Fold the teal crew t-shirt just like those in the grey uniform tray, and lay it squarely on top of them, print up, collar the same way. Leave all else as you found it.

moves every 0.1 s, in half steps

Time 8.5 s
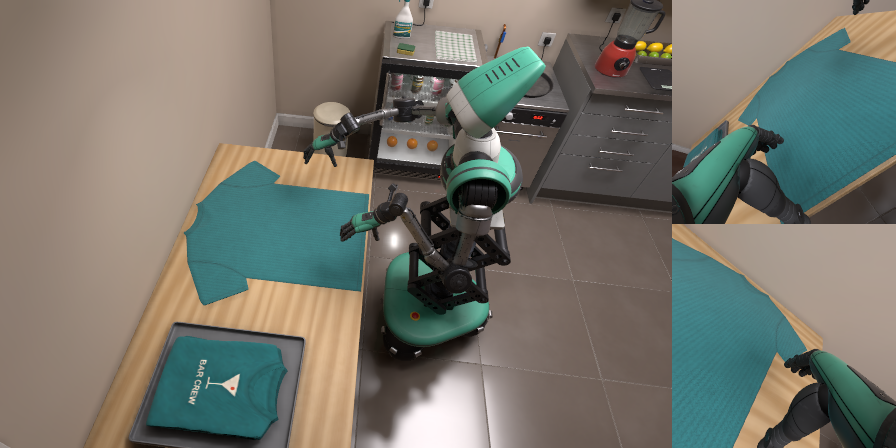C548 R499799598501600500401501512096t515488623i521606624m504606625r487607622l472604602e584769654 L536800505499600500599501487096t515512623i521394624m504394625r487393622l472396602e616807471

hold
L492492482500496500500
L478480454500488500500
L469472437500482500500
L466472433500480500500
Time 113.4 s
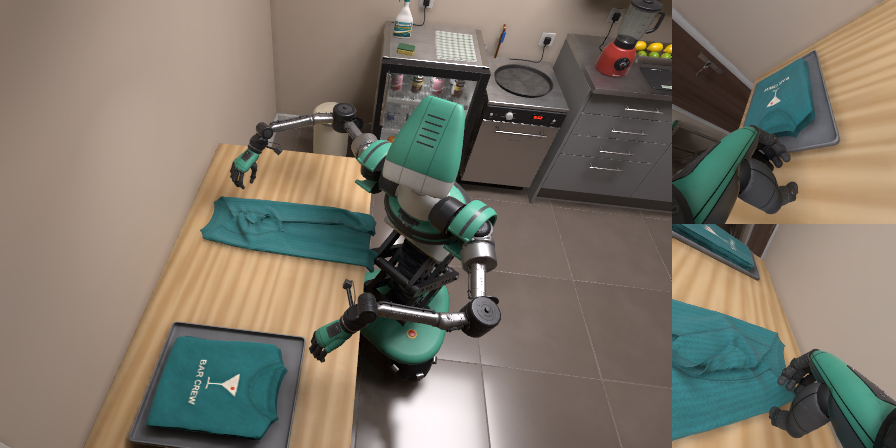C548 R426812577494600494433491426031t515524624i521570625m504570625r488570621l472572609e520769634 L508808404500600500595500532028t515475624i521431625m504432625r487431622l473429609e615775414

R497500485500498500500 B501501493
R496498483500496500500 B500501493
R496498481 B500500492
R496500481500496500500 B501500490
R495500478500496500500 B501501489
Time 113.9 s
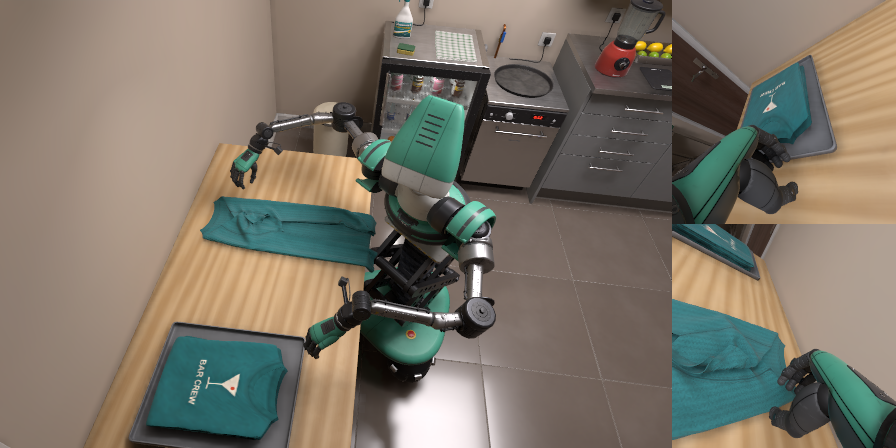C548 R427812577494600494433492426031t515524624i521570625m504570625r488570621l472572609e520769634 L504808407500600500596500529028t515475624i521431625m504432625r487431622l473429609e611775413

R494500474500496500500 B501501489
R497498470500494500500 B501501488
R495498470500494502500 B502501486
R493500470500494500500 B501501485
R493500468498494500500 L500500500 B501501485
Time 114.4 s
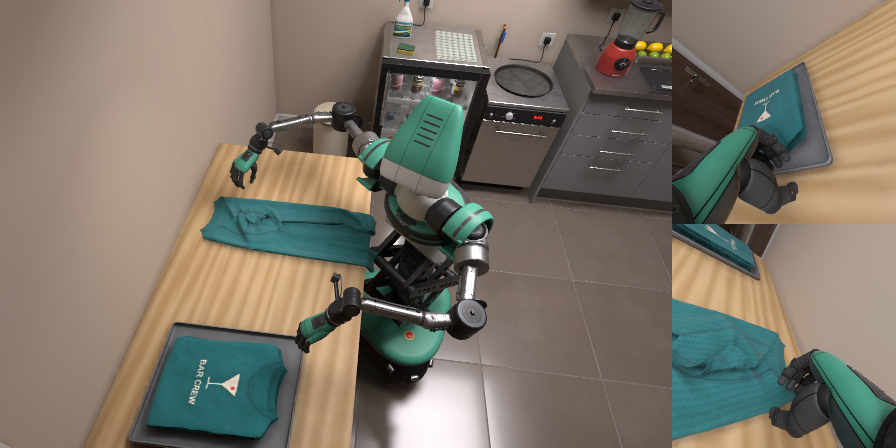C548 R426812577494600494433492426031t515524624i521570625m504570625r488570621l472572609e519768635 L497808411500600500597500524028t515475624i521431625m504432625r487431622l473429609e605775412

R494500466498494500500 B501501485
R494498464500494500500 B502501483
R493498461500494500500 B502501482
R491500459500492502500 B502502482
R491500459500492502500 B502502481
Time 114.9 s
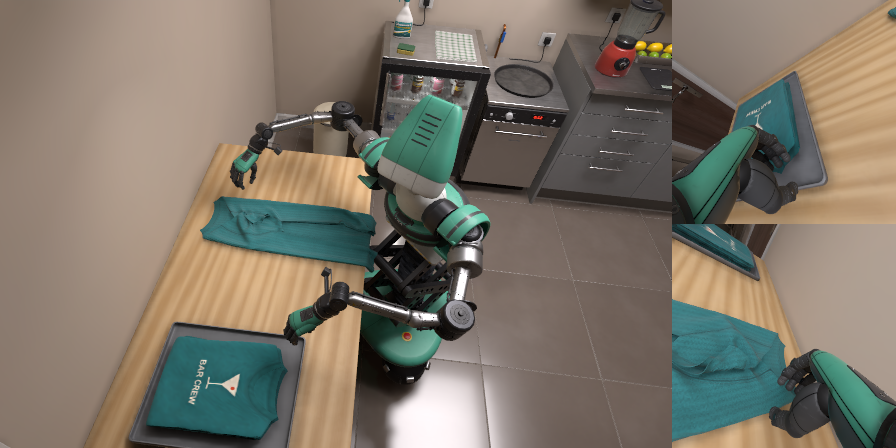C548 R426812577494600493433491426031t515524624i521570625m504570625r488570621l472572609e519768636 L489808417500600500598500518028t515475624i521431625m504432625r487431622l473429609e597775411

R493498457500492500500 B502501480
R492498455500492500500 B501501480
R490500455500492500500 B501502479
R492500455500492500500 B502502478
R492498453500492500500 B502501478
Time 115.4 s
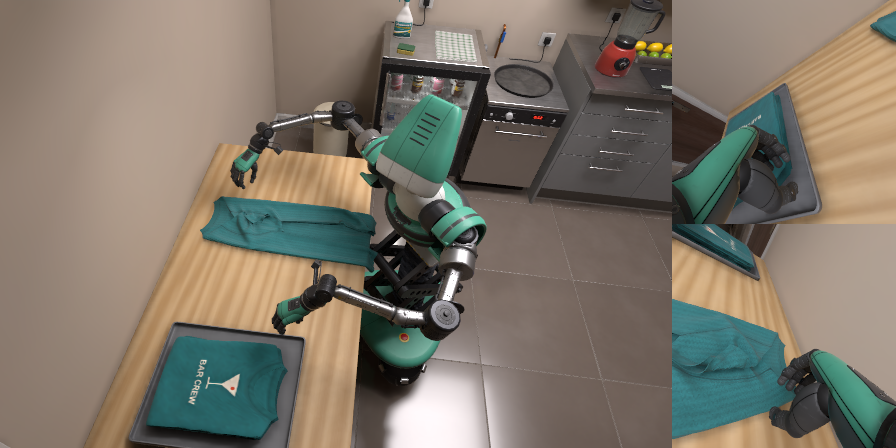C548 R427812577494600494433491426031t515524624i521570625m504570625r488570621l472572609e519769637 L479808425500600500599500510028t515475624i521431625m504432625r487431622l473429609e586775410

R489500450500492500500 B502501478
R489500450500492500500 B502502477
R491498449500490502500 B502502477
R492498447500490502500 B502502476
R489498448500490500500 B502502476
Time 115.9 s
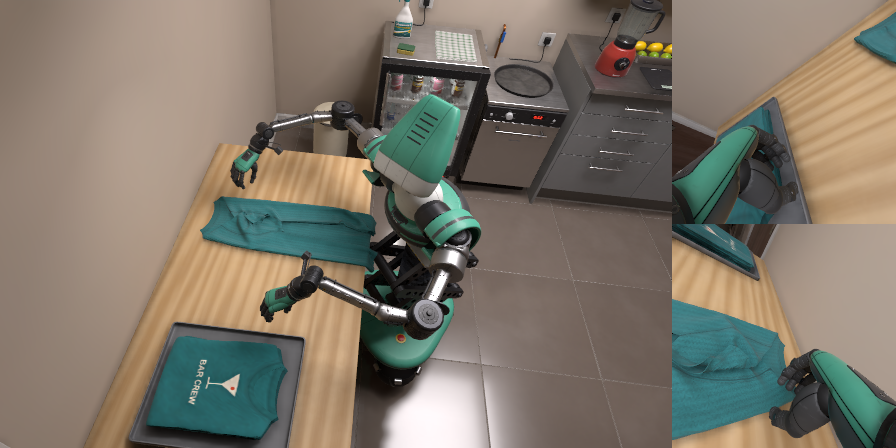C548 R427812577494600494433491426031t515524624i521570625m504570625r488570621l472572609e519769638 L469808435500600500600500501028t515475624i521431625m504432625r487431622l473429609e575775411

R489500448500490500500 B503502476
R490500446500490500500 B503501476
R490500446500490500500 B502501475
R490500446500490500500 B502502475
R490498446500490502500e467494476 B502502474
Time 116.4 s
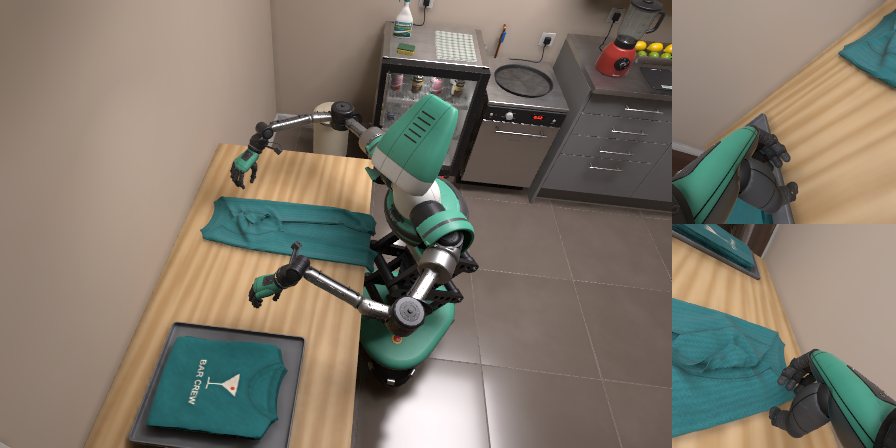C548 R427812578494600494433492426031t515524624i521570625m504570625r488570621l472572609e518770638 L460808446500600500600500492028t515475624i521431625m504432625r487431622l473429609e563775412

R490498444500492502500 B502502474
R490498444500492500500 B502502475
R490500444500490500500 B503502475
R488498444500490500500 B503502475
R488500446500490500500 B502502475
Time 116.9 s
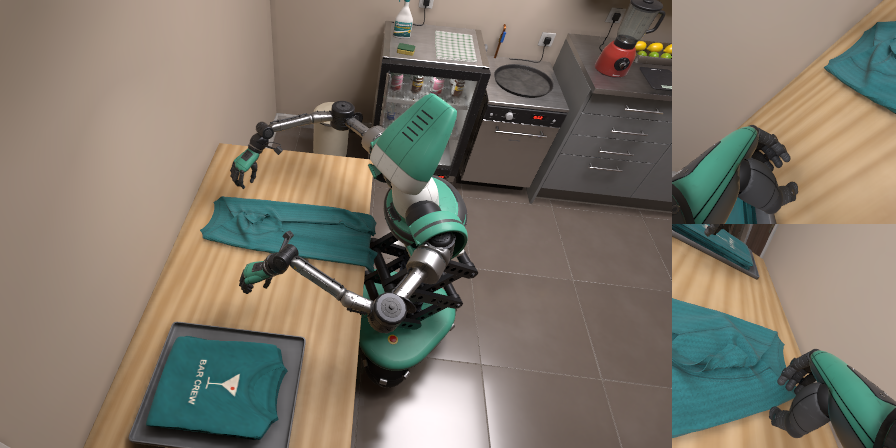C548 R427812578494600494432492427031t515524624i521570625m504570625r488570621l472572609e519769638 L451808458500600500598500482028t515475624i521431625m504432625r487431622l473429609e550775415

R490500446498490500500 B502502475
R492498447498490501500 B502501475
R490498446500490502500 B502501476
R489500448500490500500 B502502476
R489500448500490500500 B502502476
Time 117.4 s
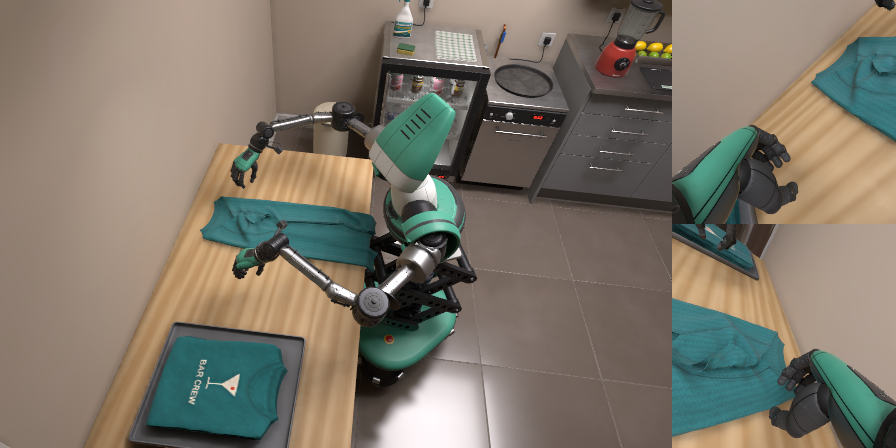C548 R427812578494600493433491427031t515524624i521570625m504570625r488570621l472572609e519770637 L444808471500600500596500473028t515475624i521431625m504432625r487431622l473429609e539775419

R490500446500492500500e471494473 B502502476
R491498449500492500500 B502502477
R490498453500492500500 B502502477
R491500451500490500500 B502501478
R490498453500490502500 B502501478
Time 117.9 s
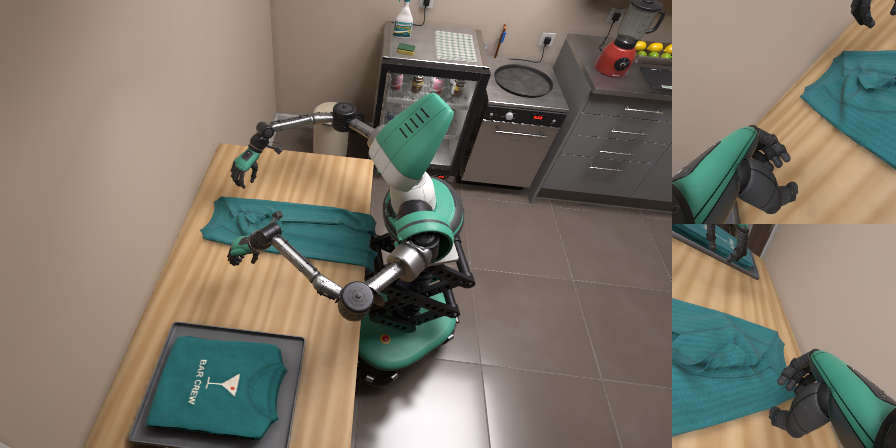C548 R427812578494600494433492427031t515524624i521570625m504570625r488570621l472572609e520769636 L438808484500600500594500465028t515475624i521431625m504432625r487431622l473429609e528775423

R492498455500492502500 B502501479
R491500457500494500500 B502502479
R492500455500492500500 B502502480
R491500457500492500500 B502502481
R493498459500492500500 B502501482
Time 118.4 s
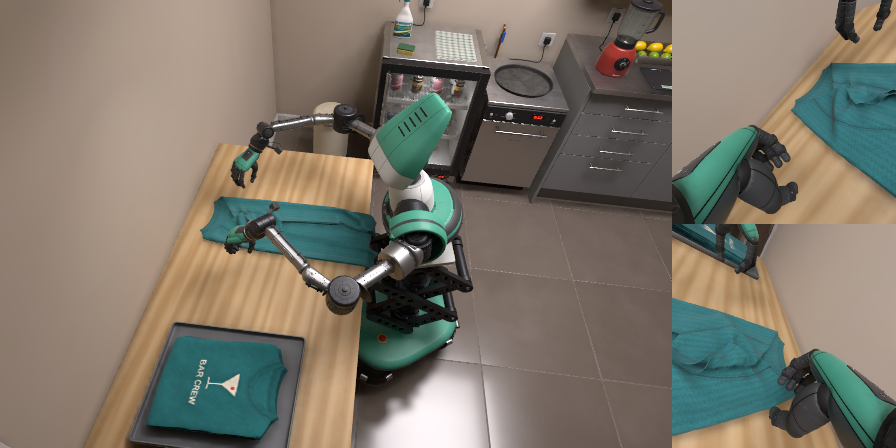C548 R427812578494600494432492427031t515524624i521570625m504570625r488570621l472572609e521770634 L434808495500600500591500458028t515475624i521431625m504432625r487431622l473429609e519775428

R493498461500494500500e482494479 B501501482
R492498463500494500500e482492479 B501501482
R494498466500494502500 B502501483
R494498466500494502500 B502501485
R493502468500494500500 B501501486
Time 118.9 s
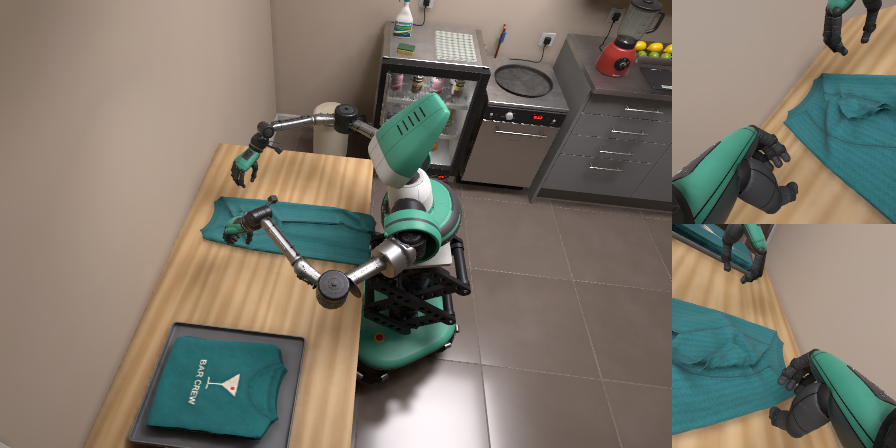C548 R427812579494600494432491427031t515524624i521570625m504570625r488570621l472572609e522769633 L432808505500600500588500452028t515475624i521431625m504432625r487431622l473429609e512775432

R495500470500494500500 B501501486
R496496472500494500500 B501501487
R496498474500496500500 B501501488
R496500474500496500500 B501501489
R495500478500496500500 B501501490
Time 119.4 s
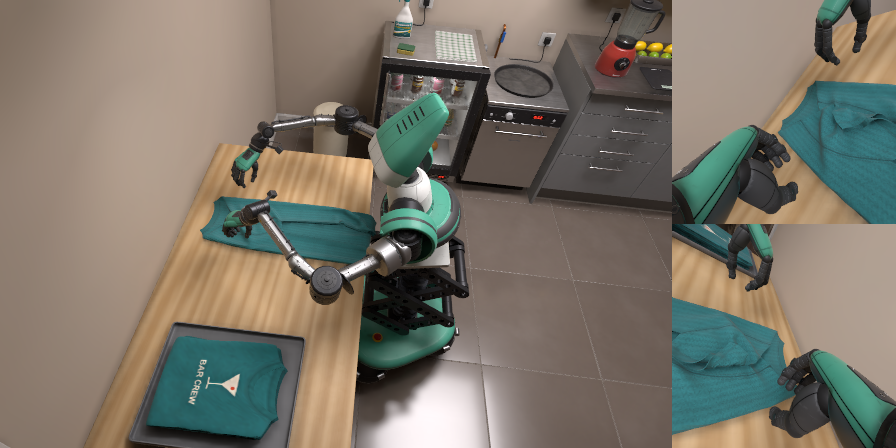C548 R427812579494600494432491427031t515524624i521570625m504570625r488570621l472572609e523770631 L430808512500600500586500448028t515475624i521431625m504432625r487431622l473429609e507775436

R496500481500496500500 B501501491
R498498483 B501501492
R497498485500498500500 B501500492
R497498487500498500500 B500500494
R498500491500498500500 B500500495
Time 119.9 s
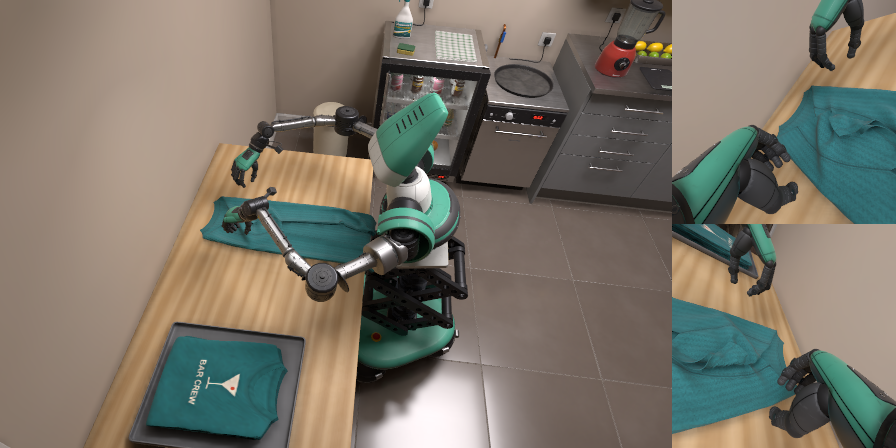C548 R427812579494600494432492427031t515524624i521570625m504570625r488570621l472572609e523770630 L429808516500600500584500446028t515475624i521431625m504432625r487431622l473429609e504775438

R500500492 B500500496
R500498492 B500500497
R499500494500498500500 B500501498
hold
hold
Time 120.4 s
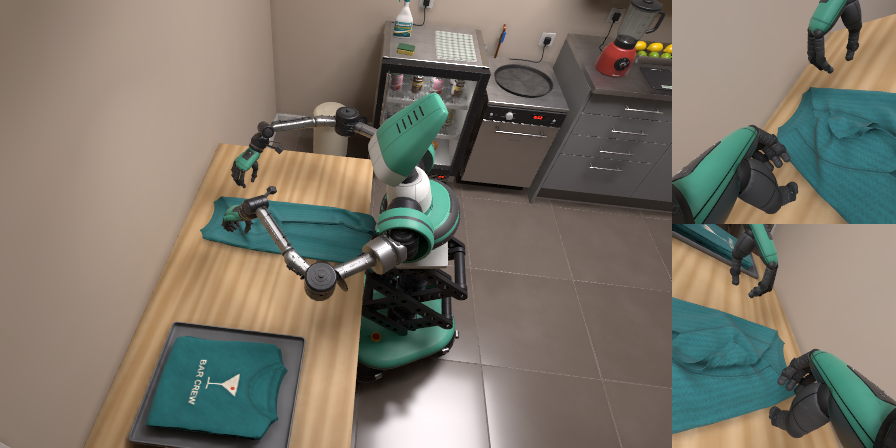C548 R427812579494600494432492427031t515524624i521570625m504570625r488570621l472572609e523770630 L429808517500600500584500445028t515475624i521431625m504432625r487431622l473429609e503775439

hold
hold
R496500499500504500500t500496500i500504500m500504500r500505500l500504500 L493500503t500505500i500495500m500495500r500495500l500495500
R490500498500508498500t500493500i500507500m500507500r500507500l500507500 L487502505500498500500t500508500i500492500m500491500r500491500l500492500
R486502497500512498500 L481504510500496500500
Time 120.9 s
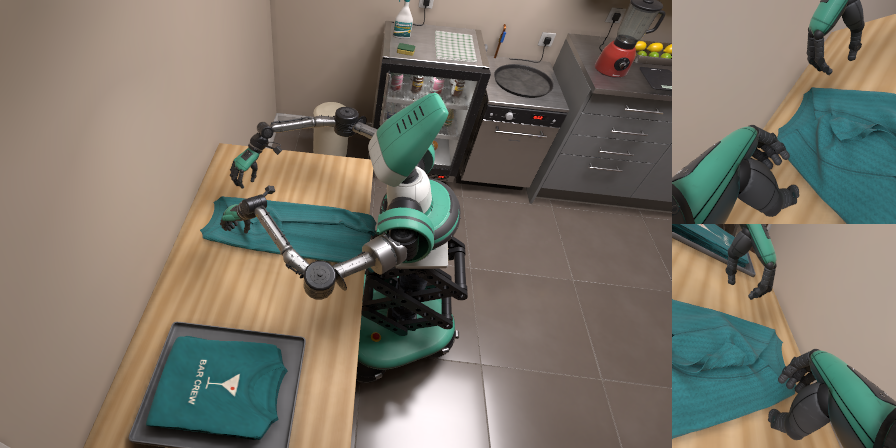C548 R426812579495600494429492430041t515519624i521575626m504575625r488575621l472577609e523770629 L427808518500600500584500446040t514480624i521425625m504425625r487425622l473423609e502775440

R484504496500514498500 L479504510500496500500
R482506496500514498500r500501500 L477506511502496499500
R480506497500516498500 L475508511502496499500
R479510495499518498500 L472512514500494500500
R479512495500518498500 L470514514500494500500
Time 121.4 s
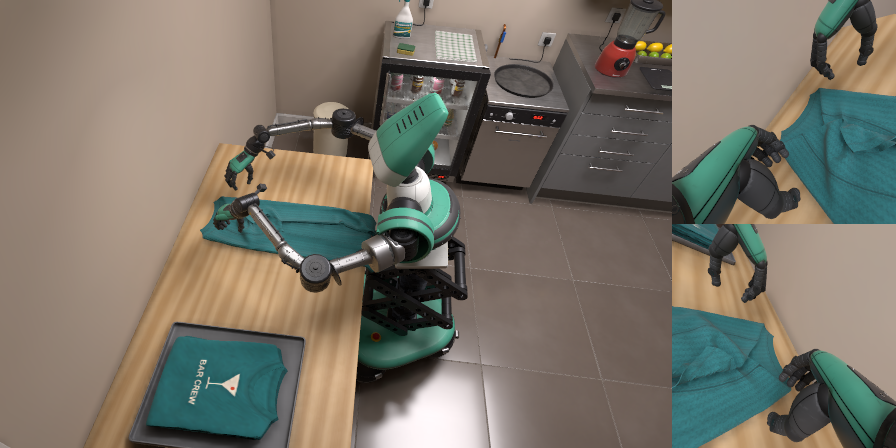C548 R421814578497600494419494441045t515517624i521577625m504577625r488577621l472579609e520770625 L420811522502600501587499450045t514483624i521423625m504423625r487422622l473421609e499776447

R476516497500520498500 L468518515502494500500
R476514497500520498500 L468520515502494500500
R477518495501520496500 L468522515500494500500
R475520494501522496500 L468524515500494500500
R475522494500522498500 L468526515502494500500
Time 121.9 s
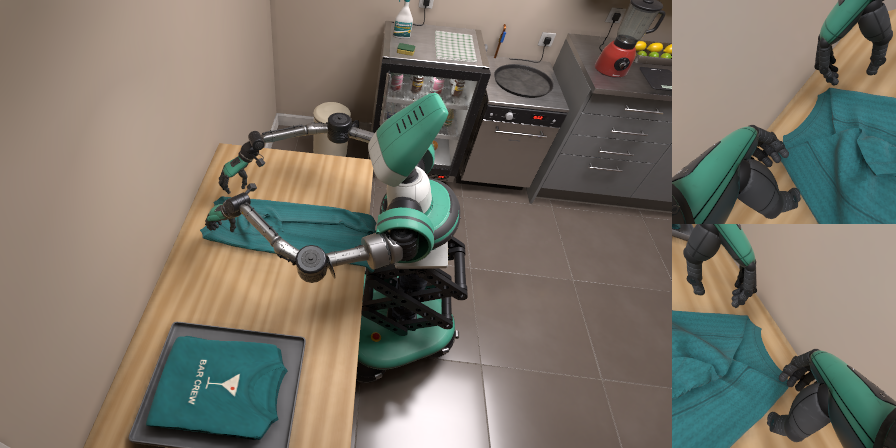C548 R414819577499600495409497458045t515517624i521577625m504577625r488577621l472579609e516770618 L411817526502600502589499455045t514483624i521423625m504423625r487422622l473421609e496778457

R476524497500520498500 L468526513502494500500
R476524497499520498500 L468526513500494500500
R478524497500520498500 L468526513500496500500
R481524496501518496500 L470526514502496500500
R481522496501516496500 L473526512502494500500
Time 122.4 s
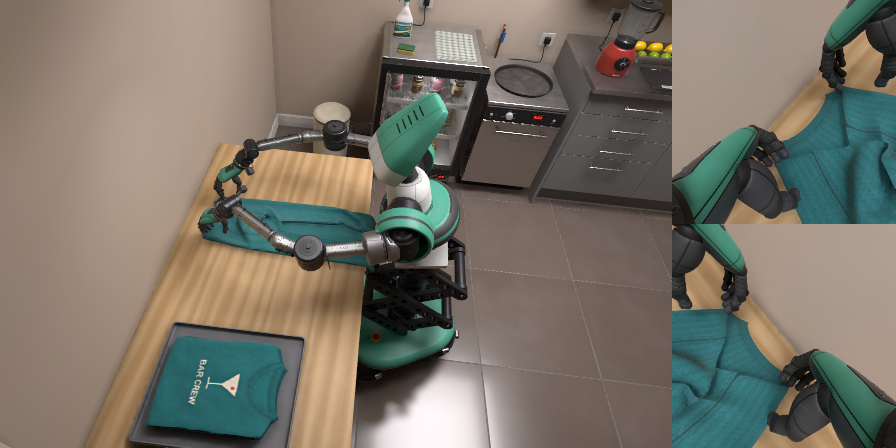C548 R408826576502600495403500475045t515517624i521577625m504577625r488577621l472579609e512772609 L403825529503600504591499459045t514483624i521423625m504423625r487422622l473421609e494779468

R481520496500516498500 L477524511
R482518498500514500500 L479522512500496500500
R486516497500512500500 L479518510
R490516498500510498500 L484516509500498500500
R494518499 L491516504
